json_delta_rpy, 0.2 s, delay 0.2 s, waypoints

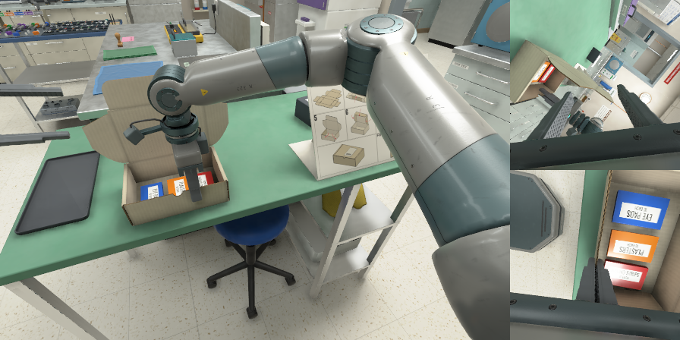R 575 -18 53, 0 0 -100, 100 4 0, 3. L 724 226 231, 19 -96 -21, 71 -2 70, 84. Base. Camera 136 -23 488, 72 -24 -65, -31 -95 0

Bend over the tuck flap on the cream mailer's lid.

{"right": {"position": {"x": -0.2, "y": 0.0, "z": -3.9}, "rotation": {"roll": 0.1, "pitch": 0.0, "yaw": -0.4}, "grip": 0.00}, "left": {"position": {"x": 3.1, "y": -99.1, "z": 0.8}, "rotation": {"roll": 1.2, "pitch": -2.6, "yaw": -2.9}, "grip": 0.64}, "base": {"forward": -0.8, "left": -0.1, "turn_left": 0.0}}
